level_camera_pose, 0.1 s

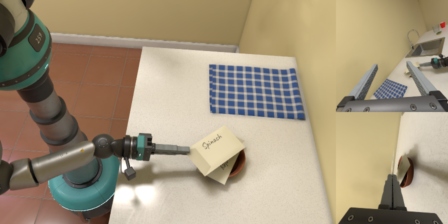R 59 738 370, 99 13 1, -13 99 -1, 1. L -42 435 735, 65 7 -76, -72 39 -57, 80. Camera 829, 1 83 56, 100 -1 0
R515685343599513501487599499001 L490609434565507424428539443080

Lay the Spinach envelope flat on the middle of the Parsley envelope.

R520689343599514500486599500000 L489609434565507424428540443080
